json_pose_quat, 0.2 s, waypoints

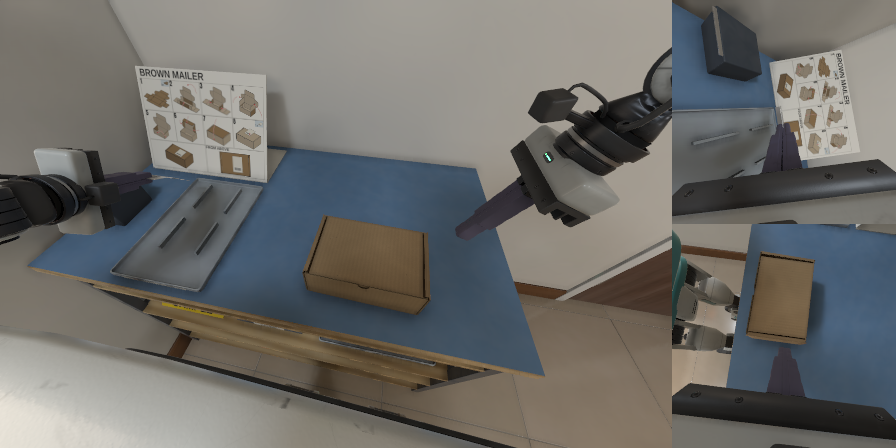R 426 -155 172, 1 34 -94, 100 -3 0, 0. L 440 510 167, 83 27 -49, 51 -1 86, 0. Base. Head 12 50. Camera 145 16 477, 63 13 -77, 21 -98 0
{"right": {"position": [0.426, -0.155, 0.172], "rotation": [0.122, -0.705, -0.687, -0.124], "gripper": 0.000}, "left": {"position": [0.440, 0.510, 0.167], "rotation": [0.264, 0.564, 0.653, 0.432], "gripper": 0.000}, "base": [0.000, 0.000, 0.000], "head": [0.210, 0.874]}

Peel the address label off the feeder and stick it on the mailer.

{"right": {"position": [0.427, -0.155, 0.172], "rotation": [0.120, -0.705, -0.688, -0.123]}, "left": {"position": [0.461, 0.469, 0.171], "rotation": [0.226, 0.575, 0.667, 0.417]}}
